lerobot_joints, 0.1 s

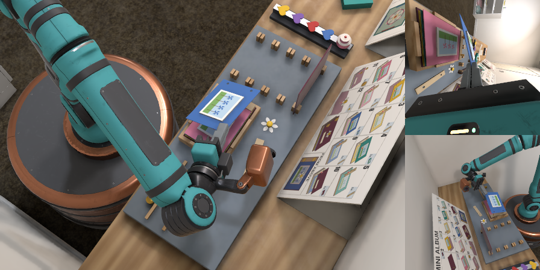R joints 42 0 115 56 109 -52, 510 -172 165, 15 93 -34, -20 37 91, 0. Base. Camera 584 -568 1140, -11 36 -93, 98 17 -5
{"j1.pos": 42.4, "j2.pos": -0.1, "j3.pos": 115.1, "j4.pos": 56.1, "j5.pos": 108.8, "j6.pos": -51.8, "grip.pos": 0, "forward.pos": 0.0, "left.pos": 0.0, "turn_left.pos": 0.0}

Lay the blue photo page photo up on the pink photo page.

{"j1.pos": 42.8, "j2.pos": 1.9, "j3.pos": 114.4, "j4.pos": 55.0, "j5.pos": 111.2, "j6.pos": -41.8, "grip.pos": 0, "forward.pos": 0.0, "left.pos": -0.1, "turn_left.pos": 0.0}
